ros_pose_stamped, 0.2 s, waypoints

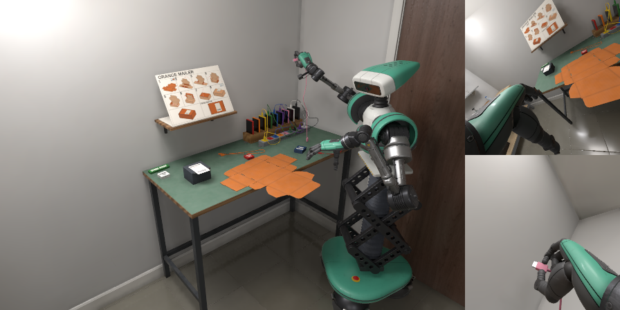R 399 -525 1420, 38 -91 -18, 24 -9 97, 4, tips 18 34 106, 18 60 108, 6 45 63, -10 43 56, -22 42 51. L 370 341 1129, 24 -13 -96, -84 46 -27, 96, tips 15 12 123, 21 -106 124, 4 -106 125, -13 -107 122, -28 -104 102. Base. Camera 659 1635 1763, 7 -91 -42, -100 -6 -4
right_pose: {position: {x: 0.3991, y: -0.5247, z: 1.4202}, orientation: {x: 0.737, y: 0.220, z: 0.070, w: 0.636}}
right_gripper: {position: 0.0040}
right_thumb: {thumb_x: 0.0182, thumb_y: 0.0336, thumb_z: 0.1060}
right_index: {index_x: 0.0180, index_y: 0.0604, index_z: 0.1076}
right_middle: {middle_x: 0.0062, middle_y: 0.0447, middle_z: 0.0628}
right_ring: {ring_x: -0.0100, ring_y: 0.0432, ring_z: 0.0559}
right_little: {little_x: -0.0219, little_y: 0.0417, little_z: 0.0509}
left_pose: {position: {x: 0.3700, y: 0.3412, z: 1.1287}, orientation: {x: -0.505, y: 0.852, z: -0.118, w: 0.069}}
left_gripper: {position: 0.0960}
left_thumb: {thumb_x: 0.0151, thumb_y: 0.0120, thumb_z: 0.1231}
left_index: {index_x: 0.0211, index_y: -0.1057, index_z: 0.1242}
left_middle: {middle_x: 0.0040, middle_y: -0.1062, middle_z: 0.1253}
left_ring: {ring_x: -0.0125, ring_y: -0.1069, ring_z: 0.1215}
left_little: {little_x: -0.0281, little_y: -0.1044, little_z: 0.1022}
base: {forward: 0.0000, left: 0.0000, turn_left: 0.000}

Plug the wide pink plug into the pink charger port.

right_pose: {position: {x: 0.4346, y: -0.5007, z: 1.4438}, orientation: {x: 0.685, y: 0.245, z: 0.035, w: 0.686}}
right_gripper: {position: 0.0000}
right_thumb: {thumb_x: 0.0182, thumb_y: 0.0450, thumb_z: 0.1000}
right_index: {index_x: 0.0201, index_y: 0.0489, index_z: 0.1011}
right_middle: {middle_x: 0.0061, middle_y: 0.0447, middle_z: 0.0632}
right_ring: {ring_x: -0.0101, ring_y: 0.0431, ring_z: 0.0555}
right_little: {little_x: -0.0214, little_y: 0.0416, little_z: 0.0512}
left_pose: {position: {x: 0.3699, y: 0.3414, z: 1.1288}, orientation: {x: -0.505, y: 0.852, z: -0.119, w: 0.069}}
base: {forward: 0.0000, left: 0.0001, turn_left: 0.000}
